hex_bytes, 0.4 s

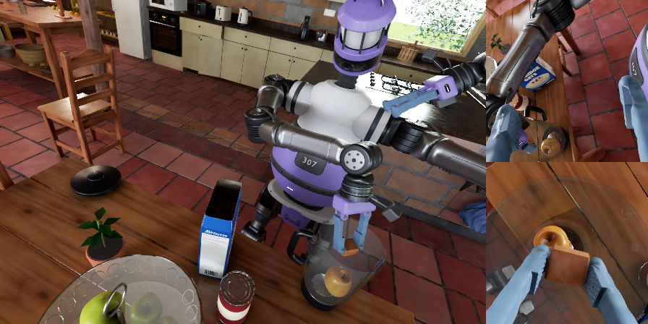R 320 459 358, 11 92 -37, -96 0 -29, 37. L 417 201 593, -73 66 14, 37 22 90, 100. Camera 1525, 8 58 81, 99 -14 0

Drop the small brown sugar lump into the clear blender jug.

7B17FE9C17FF7B87FFAA98008007FF800800800000
